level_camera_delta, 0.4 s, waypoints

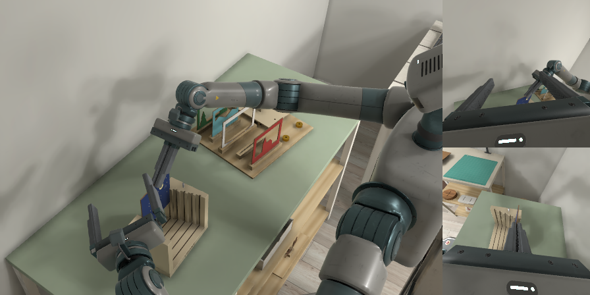R -140 986 874, -35 72 -60, -87 -1 50, 3. L -192 815 681, -29 11 95, 86 -41 32, 128. Base. Camera 1223, 3 70 72, 100 -4 0

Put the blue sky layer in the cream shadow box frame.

R501566500500500500497 L500500500 B500500500
